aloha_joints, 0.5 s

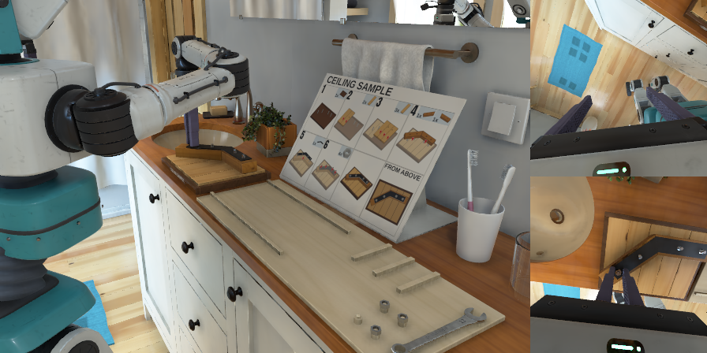R joints 97 15 -88 70 96 -96 91, 535 -67 73, 0 0 -100, -57 -82 0, 19. L joints 155 68 -115 121 -51 108 -125, 290 300 223, 0 0 -100, 0 -100 0, 128. Torso joints 346. Base. Camera -497 -796 439, 84 41 -36, 43 -90 -1
[2.697, 1.182, -2.001, 2.115, -0.893, 1.890, -2.181, 1.00, 1.700, 0.263, -1.531, 1.229, 1.668, -1.682, 1.581, 0.15, 0.346, 0.000, 0.000, 0.000]

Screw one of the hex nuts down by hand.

[2.697, 1.183, -2.002, 2.117, -0.894, 1.889, -2.181, 1.00, 1.676, 0.261, -1.494, 1.229, 1.635, -1.704, 0.522, 0.15, 0.347, 0.000, 0.000, 0.000]
